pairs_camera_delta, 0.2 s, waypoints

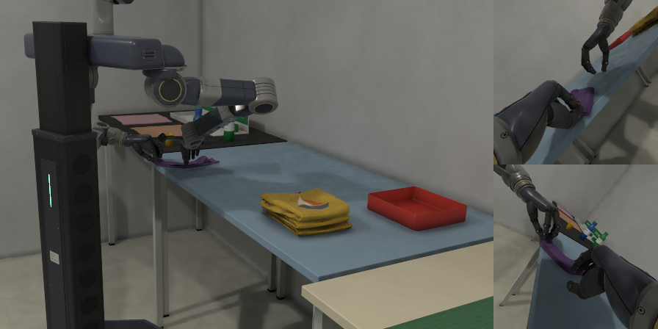R -227 -17 2105, -8 77 63, -12 -64 76, 20, tips 15 29 124, 21 64 125, 4 65 125, -13 65 122, -28 67 109. L -360 -23 2210, 59 79 18, -81 56 18, 5, tips 14 -39 124, 22 -52 126, 4 -68 124, -12 -54 121, -28 -56 110. Base. Camera 564, 2 -97 -25

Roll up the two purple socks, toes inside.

R: position x=+0 y=+0 z=+0 grip=+1 thumb thumb_x=+0 thumb_y=+0 thumb_z=+0 index index_x=+0 index_y=+0 index_z=+0 middle middle_x=+0 middle_y=+0 middle_z=+0 ring ring_x=+0 ring_y=+0 ring_z=-1 little little_x=+0 little_y=+0 little_z=+0 | L: position x=+3 y=-6 z=-2 rotation rx=+0.5 ry=-1.6 rz=+7.3 grip=-5 thumb thumb_x=+2 thumb_y=-13 thumb_z=-4 index index_x=-2 index_y=+10 index_z=-4 middle middle_x=+0 middle_y=+0 middle_z=+0 ring ring_x=+0 ring_y=+1 ring_z=+0 little little_x=+0 little_y=+0 little_z=+0 | base forward=+0 left=+0 turn_left=+0.0
